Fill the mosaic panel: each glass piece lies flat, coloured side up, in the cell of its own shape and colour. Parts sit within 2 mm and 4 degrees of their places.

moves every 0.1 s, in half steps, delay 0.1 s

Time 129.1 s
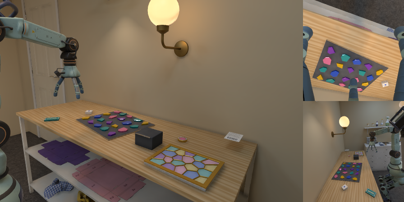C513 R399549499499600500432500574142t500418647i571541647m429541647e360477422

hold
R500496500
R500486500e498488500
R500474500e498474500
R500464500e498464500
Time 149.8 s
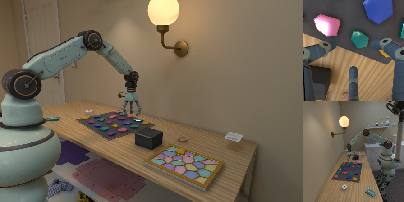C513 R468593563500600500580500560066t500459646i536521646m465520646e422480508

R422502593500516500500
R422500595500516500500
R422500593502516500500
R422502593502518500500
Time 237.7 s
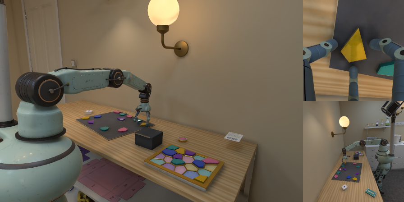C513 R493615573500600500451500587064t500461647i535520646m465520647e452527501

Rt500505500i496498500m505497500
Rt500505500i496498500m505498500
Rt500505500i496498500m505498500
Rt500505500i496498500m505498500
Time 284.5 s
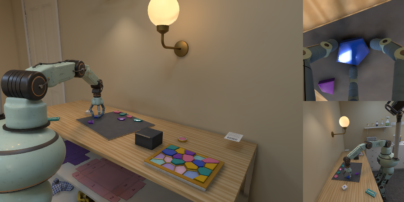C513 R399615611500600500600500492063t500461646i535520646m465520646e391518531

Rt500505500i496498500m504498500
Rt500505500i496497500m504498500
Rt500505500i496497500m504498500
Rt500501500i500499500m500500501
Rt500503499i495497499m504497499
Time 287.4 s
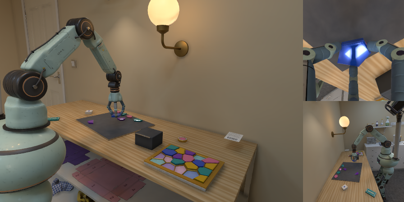C513 R450592549504600500593496462052t500468646i530517646m470517646e416465498

R578500403501516496500
R576500405499516496500
R578498403498514498500
R578498403500514498500
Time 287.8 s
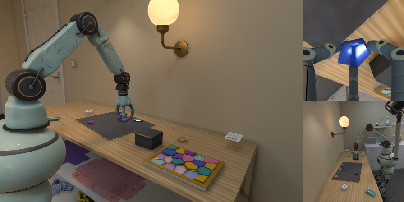C513 R467593527506600500588495452052t500468646i530517646m470517646e425462487

R578500405500514498500
R578500403501514496500
R578500403501514496500
R579500401499514496500
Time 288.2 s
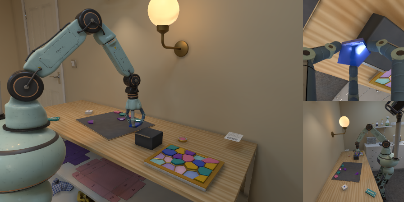C513 R487592503508600501581494442052t500468646i530517646m470517646e436462474

R578500403498514498500
R578498405500514498500
R578498405501516496500
R578498403501514496500
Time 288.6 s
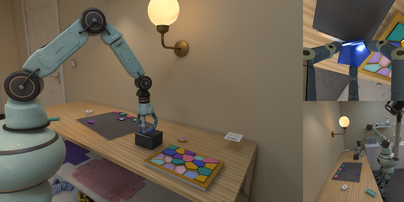C513 R502592484509600500575494434052t500468646i530517646m470517646e442464465

R578500403501514496500
R578500403501514496500
R578500403500514498500
R578498403500514498500
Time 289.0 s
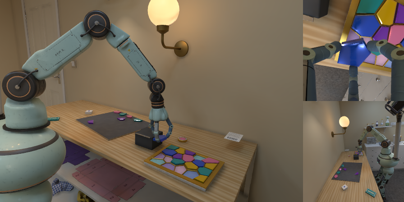C513 R519592462511599500567493426052t500468646i530517646m470517646e450469454

R578500403501512496500
R578502405501510496500i489494497m511496497
R575514409
R568528416
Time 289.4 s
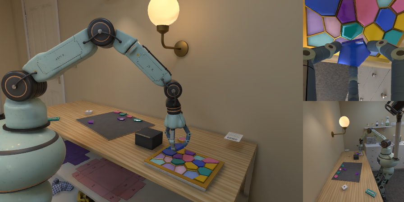C513 R537593441512599501560493420052t500468646i530517646m470517646e459479442

R550546439498502498500
R530554462
R515544484
R505530497
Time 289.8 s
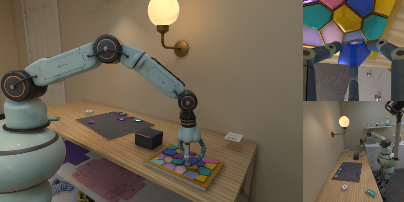C513 R548602427513599500559493419052t500468646i530517646m470518646e466494435

R500514500
R498506502
hold
hold
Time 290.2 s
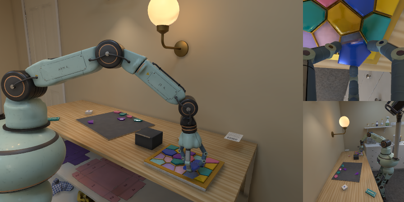C513 R549606426513599500559492419052t500468646i530517646m470518646e467497434

R500510500
R500520500502502500500
R500524500
R500520500
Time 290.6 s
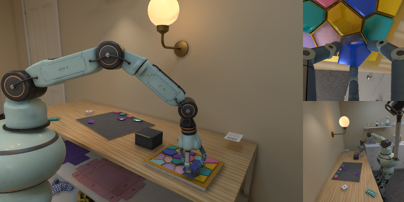C513 R549609427513599500558493419052t500468646i530517646m470518646e468499434

R500514500
R500504500t500507498m510494497
hold
hold
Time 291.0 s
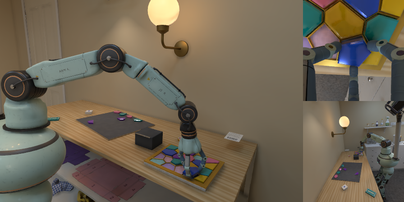C513 R549611427513599500558493419052t500468646i530517646m470518646e468500434

R500500500t500505499i491496498m508496498
R500502500498500502500t500502499i497499499m503499499
R498504500t500499500i501500500m499501500
R500502500500500500500t500497500i503501500m497502500
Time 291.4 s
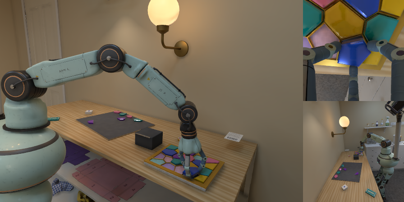C513 R549611426513599500558492419052t500468646i530518646m470517646e469501434

R500492500t500495500i504502500m496503500
R500482500t500481500i515509500m485509500
R500464500t500472500i523514500m477513500
R497446504t500464500i530518500m469517500
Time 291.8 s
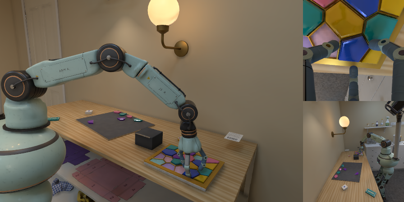C513 R549610426513599500558492419065t500461646i535520647m465521646e468499434

R486430526500496500500t500470500i525514500m475514500
R475424555500492502500t500482500i518510499m482511499
R462446585498486502500
R452478608497482504500t500494500m496502500
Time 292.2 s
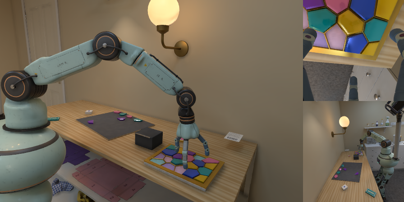C513 R546596432513599500560492421139t500422647i567539647m433539647e464488438

R449496617499482504500
R449500615499482504500t500498499
R447500617499482504500t500501500
R449500617499482504500
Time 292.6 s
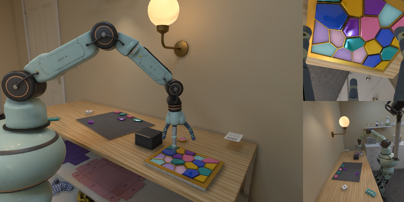C513 R533593460511599500572492431142t500417647i571541646m429541647e456477454

R449500615499482504500
R449500615500480502500
R449500617500480502500
R449500617499482504500
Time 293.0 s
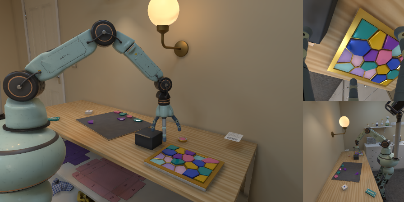C513 R522593486509600500581493442142t500418647i571541646m429541647e451475467

R449500617499482504500
R449500615501482504500
R447500617501482504500
R449500617499482504500
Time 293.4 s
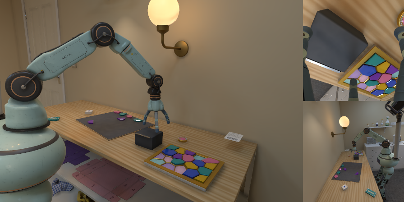C513 R512593508507600501588494453142t500418647i571541646m429541647e447476477

R449500615499482504500
R449502617501480504500
R449500617502480502500
R447500615502482502500
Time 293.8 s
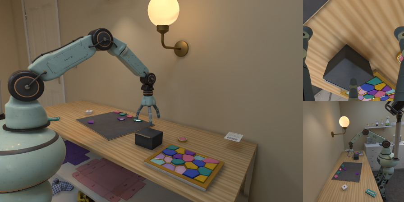C513 R500593534504600501594497466142t500418647i571541646m429541647e442480490

R449500615501482504500
R449500617499482504500
R450502613500488502500
R450502610502492502500
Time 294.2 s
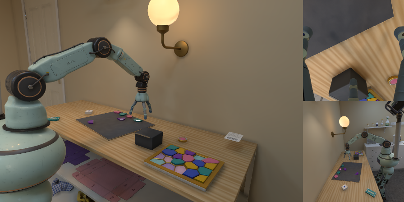C513 R489593560501600501598499479142t500418647i571541646m429541647e436490502

R459504591
R468506572
R480508549
R487510530
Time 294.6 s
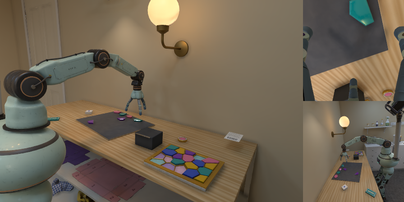C513 R479593581500600501599500483142t500418647i571541646m429541647e432504513

hold
hold
R500500500
hold
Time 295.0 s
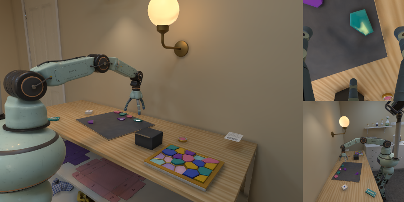C513 R478595585500600501598500483142t500418647i571541646m429541647e431508515

hold
B500502500
B500505500
B500510500
B500514500
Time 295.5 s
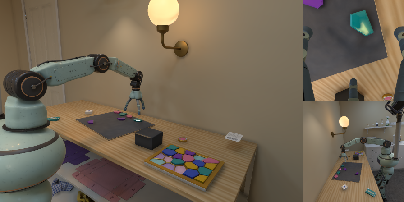C513 R477595585500600501598500483142t500418647i571541646m429541647e430508515

B500518500
B501522500
B501525500
B500528500
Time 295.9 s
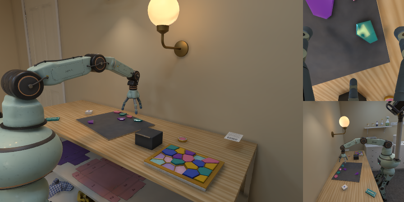C513 R471595590500600501598500483142t500418647i571541646m429541647e424508520

B500531500
B501533500
B501534500
B500536500
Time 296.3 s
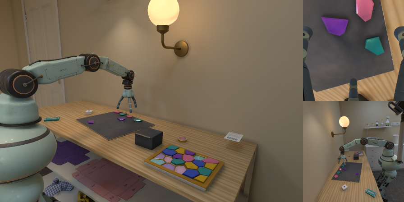C513 R460595598500600501598500483142t500418647i571541646m429541647e413508528

B500537501
B501537501
B501538500
B501538500
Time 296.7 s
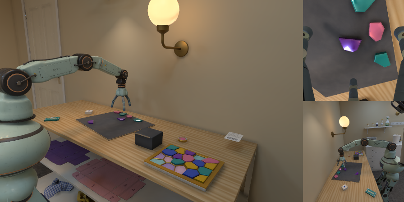C513 R447595608500600501599500483142t500418647i571541646m429541647e400508537

B500536500
B500535500
B501533500
B501531500
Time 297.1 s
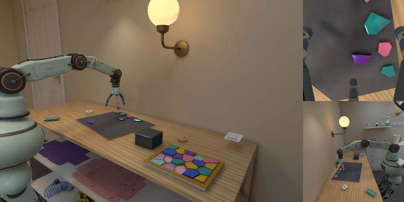C513 R434595617500600501599500483142t500418647i571541646m429541647e387508547

B500528500
B500525500
B500522500
B501518500
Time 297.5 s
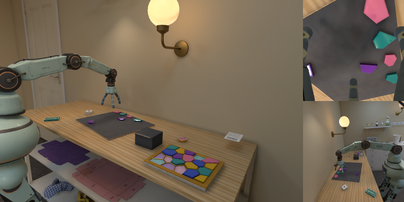C513 R423595625500600501599500483142t500418647i571541646m429541647e377508555

B501515500
B500511500
B500506500
hold
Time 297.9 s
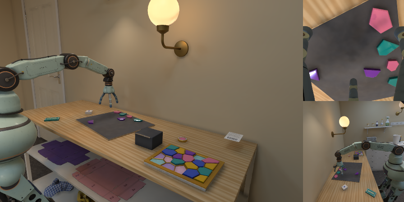C513 R418595629500600501599500483142t500418647i571541646m429541647e371508559

hold
hold
hold
hold
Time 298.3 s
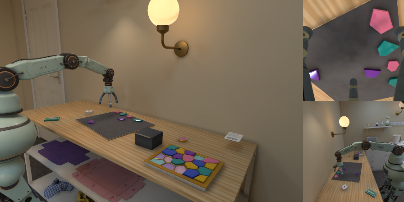C513 R418595629500600501599500483142t500418647i571541646m429541647e371508559

R502518502
R504540503
R504558503
R502564502
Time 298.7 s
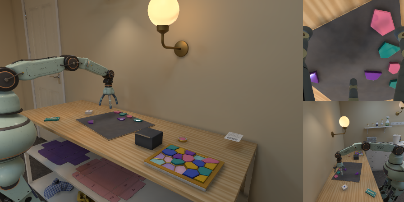C513 R418599630500600501599500483142t500418647i571541646m429541647e371511560

R500552500
R500534500
R500514500
hold
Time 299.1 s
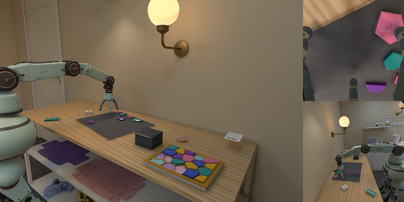C513 R418610630500600501599500483142t500418647i571541646m429541647e372520561

hold
hold
Rt500492496i506503497m495503497
Rm494504497
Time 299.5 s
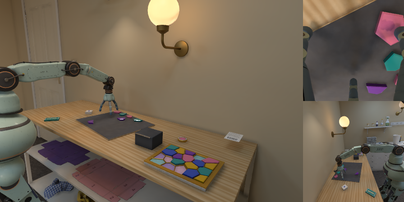C513 R418610630500600501599500483142t500417646i571541646m428541646e372520561

Rt500492496i506503497m494504497
Rt500492496i506504497m494504497
Rt500492495i506504496m494503496
Rt500492495i506504496m494503496
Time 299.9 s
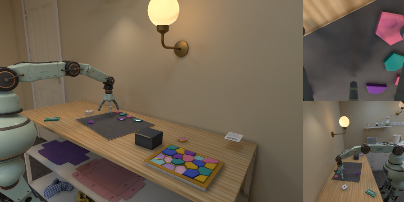C513 R418610630500600501599500483142t500407641i578545643m422545643e372520561

Rt500492495i506503496m494503496
Rt500493494i506503496m494503496
Rt500494495i506503496m494503496
Rt500494495i505503496m495503496
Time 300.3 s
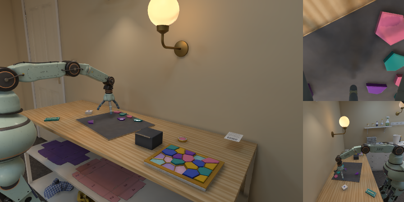C513 R418610630500600501599500483142t500397634i586549638m414549638e372520561

Rt500494495i505503496m495503496
Rt500495495i505503496
R500502500t500495495i505503495m497502496
R500512500i504503496
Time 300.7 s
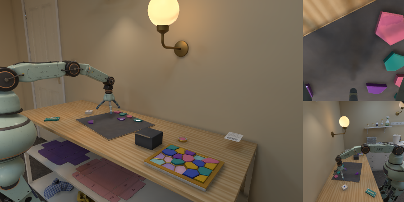C513 R418611630500600501599500483142t500390628i592553633m409552634e372520561

R500522500i503502496m497502497
R502528500i505503495m495503495
R502530500
R500532500m496503496
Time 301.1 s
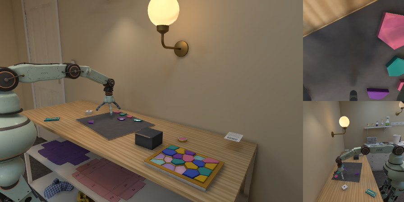C513 R418615630500600501599500483142t500388627i596555629m406554630e372523561

R498526500m497502497
R491516491
R483504479
R480498475
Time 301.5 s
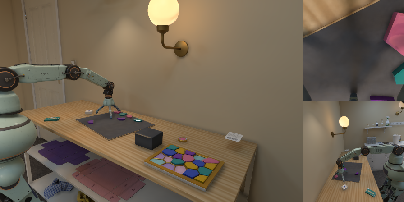C513 R417620628500600501599500483142t500388627i598557627m403556627e372521561

R478500474
R478500474
R478500474
R478500474
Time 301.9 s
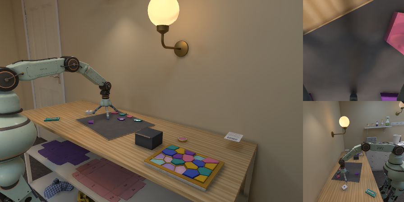C513 R412620622501600501599500483142t500388627i598557626m402557627e371510560

R478500474
R480500475
R480500475
R480500475
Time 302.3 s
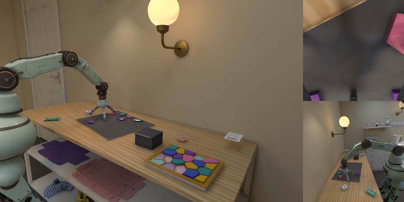C513 R408620617501600501599500483142t500388627i598557626m402557627e370504559

R481498477
R488488486
R496476497
R502468502
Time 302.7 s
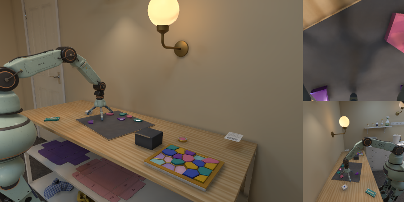C513 R404618613501600501598500483142t500388627i598557626m402557627e369498557

R502464502
R502478500
hold
hold
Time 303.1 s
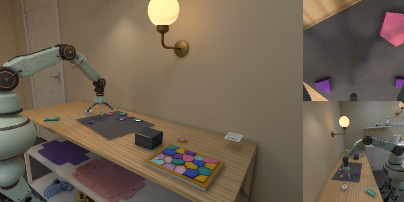C513 R405612613500600501599500483142t500388627i598557626m402557627e368494556

R500500500
R500498500500498500500t500517513i475485518m525486518
R509490509500492500500t500541520i463478520m537478520
R518484517500484500500t500539518
